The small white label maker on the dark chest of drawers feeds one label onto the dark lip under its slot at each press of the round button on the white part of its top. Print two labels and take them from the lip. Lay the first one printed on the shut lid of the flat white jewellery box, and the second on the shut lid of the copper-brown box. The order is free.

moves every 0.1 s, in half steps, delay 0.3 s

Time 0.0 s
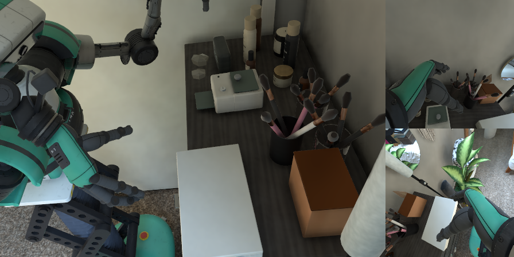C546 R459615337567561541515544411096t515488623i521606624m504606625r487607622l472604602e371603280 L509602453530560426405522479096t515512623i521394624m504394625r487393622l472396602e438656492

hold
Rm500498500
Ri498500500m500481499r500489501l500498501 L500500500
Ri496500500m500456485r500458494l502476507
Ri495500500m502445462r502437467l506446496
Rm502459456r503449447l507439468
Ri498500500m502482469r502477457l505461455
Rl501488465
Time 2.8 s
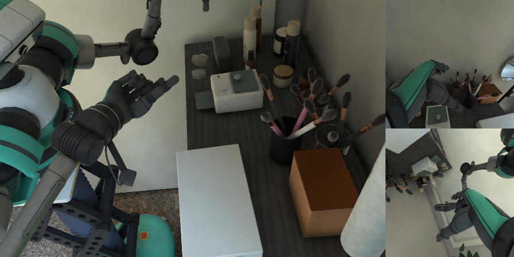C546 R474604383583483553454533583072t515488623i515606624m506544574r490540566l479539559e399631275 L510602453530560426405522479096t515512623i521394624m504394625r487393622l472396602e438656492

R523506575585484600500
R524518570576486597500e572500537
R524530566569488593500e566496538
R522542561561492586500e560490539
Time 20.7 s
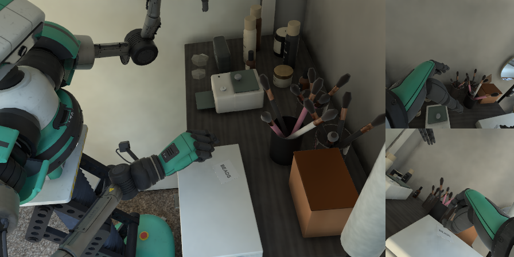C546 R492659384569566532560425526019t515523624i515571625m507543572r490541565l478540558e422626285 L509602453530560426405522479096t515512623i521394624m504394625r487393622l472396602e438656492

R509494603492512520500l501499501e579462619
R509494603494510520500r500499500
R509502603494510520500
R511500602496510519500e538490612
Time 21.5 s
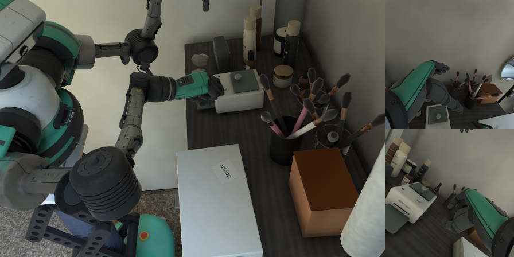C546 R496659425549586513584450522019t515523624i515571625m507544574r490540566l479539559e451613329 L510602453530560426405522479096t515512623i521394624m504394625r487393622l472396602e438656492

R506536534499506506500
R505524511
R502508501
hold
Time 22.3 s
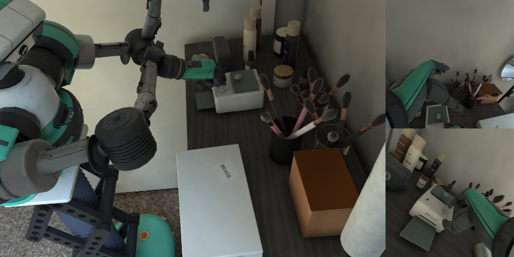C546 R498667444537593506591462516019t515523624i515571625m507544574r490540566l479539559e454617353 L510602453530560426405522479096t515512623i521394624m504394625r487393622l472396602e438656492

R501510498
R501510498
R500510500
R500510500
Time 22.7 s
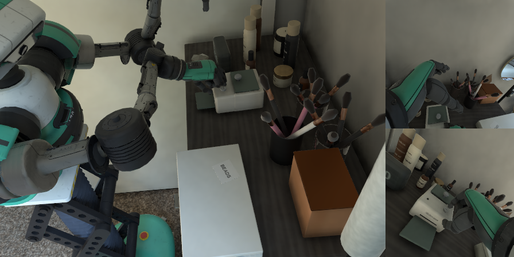C546 R498669444537593506591462516019t515523624i515571625m507544574r490540566l479539559e454618353 L510602453530560426405522479096t515512623i521394624m504394625r487393622l472396602e438656492

R500510500
R500510500
R500512500
R500512500
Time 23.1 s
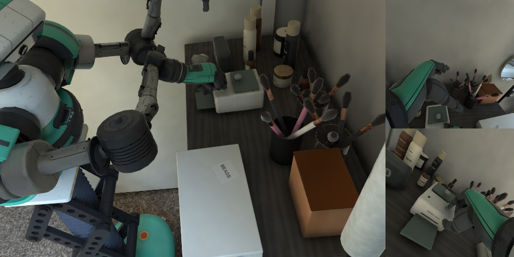C546 R499671444537593506591462516020t515523624i515571625m507544574r490540566l479539559e455619353 L510602453530560426405522479096t515512623i521394624m504394625r487393622l472396602e438656492

R500498500
hold
Ri499497500
hold
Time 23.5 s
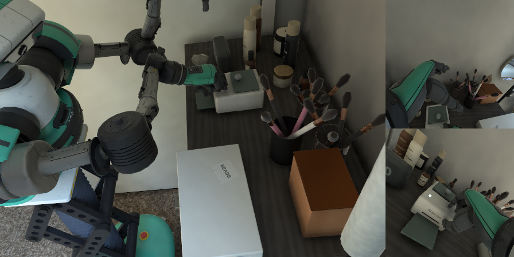C546 R499672444538592507591461516020t515523624i515573625m507544574r490540566l479539559e455620353 L509602453530560426405522479096t515512623i521394624m504394625r487393622l472396602e438656492

hold
Ri500498500
R500500498
R500492498i501497500
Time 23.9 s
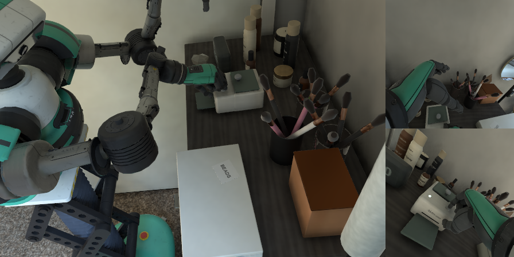C546 R499671444537592506591462516020t515523624i514572625m507544574r490540566l479539559e455619353 L510602453530560426405522479096t515512623i521394624m504394625r487393622l472396602e438656492

R500480500
R496472499
R494470499i500500499
R496480499i500501500
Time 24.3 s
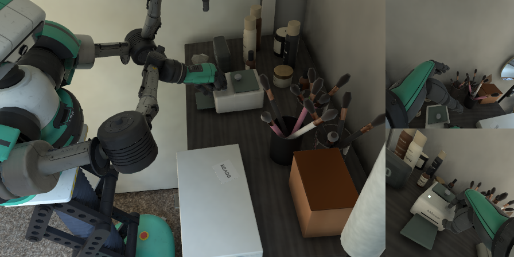C546 R499670444537593506591462516019t515523624i515570626m507544574r490540566l479539559e455619353 L510602453530560426405522479096t515512623i521394624m504394625r487393622l472396602e438656492

hold
hold
Ri500501500
R496500501t500502500i499497500
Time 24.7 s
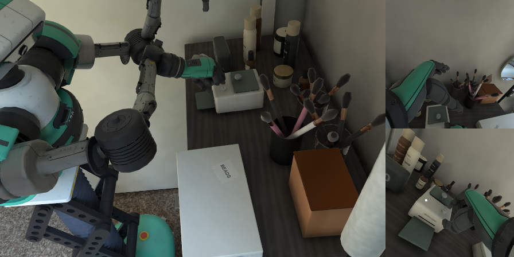C546 R498666444537593506591462516019t515523624i515571625m507544574r490540566l479539559e454617352 L509602453530560426405522479096t515512623i521394624m504394625r487393622l472396602e438656492

R484502504501498498500t500508500i499495500
R471506509501494496500t500510500i500495500
R460510511502492491500t500503500i500494500e499496504
R451512511504492489500t500503500i501494500
R449516512503490487500t500499500i500498499
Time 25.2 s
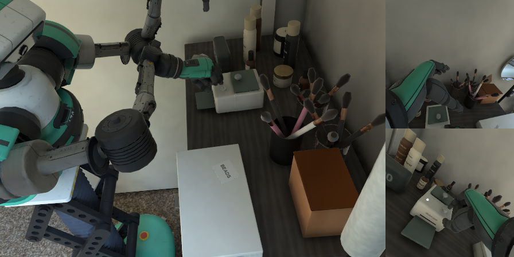C546 R496666445538592507591461517013t515527624i515568626m507544574r490540566l479539559e454617352 L510602453530560426405522479096t515512623i521394624m504394625r487393622l472396602e438656492

R453526511503490487500t501512497i502489496m500500498r500501499l500500499
R459534508503496487500t500501500i500499500m499500500r500501500l500500501
R464540506503500485500t501504499i501496499l500500501
R470546505505504485500t501513495i502487495m500500498r500500498l500500498
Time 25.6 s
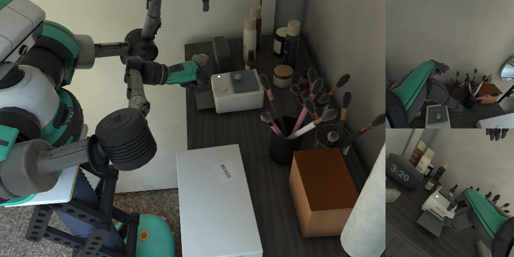C546 R485670448547588513585452523004t515532624i516560624m507544574r490540566l479539559e454618354 L509602453530560426405522479096t515512623i521394624m504394625r487393622l472396602e438656492

R478546503505506485500t500498501i500502501m500500501r500499500l501500500e500550527
R486536501503504487500t500503500i500498500m500500499r500500499l500500499e501552514
R494524499502502491500t500502500i500498500m500500497r500500497l500500497e500536508
R498512499t500495502i499505502m500500501r500500501l500500501e499522504
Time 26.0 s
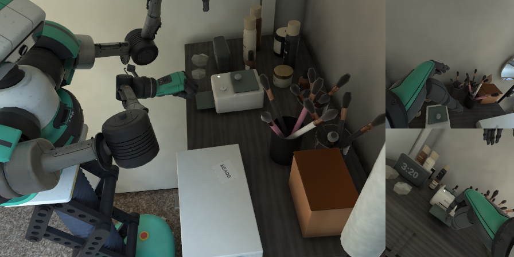C546 R479678448555582514580443520000t516541621i517552622m506544573r490541565l479539558e455623358 L510602453530560426405522479096t515512623i521394624m504394625r487393622l472396602e438656492

Ri499507502m500500502e500504500
Rm500500502r500500502l500500502
Rt500498500m500500501r500500501l500500501
hold
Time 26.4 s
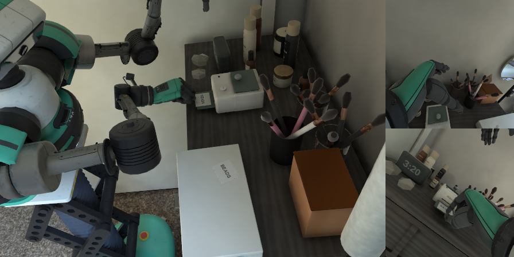C546 R478682449560579515577439518000t515537624i516556625m506544573r490540564l479539558e455631361 L510602453530560426405522479096t515512623i521394624m504394625r487393622l472396602e438656492

R506502501499502502500e501506496
R510502500499502504500e501516494
R512502499e501522487
R512502499499500504500e501520487
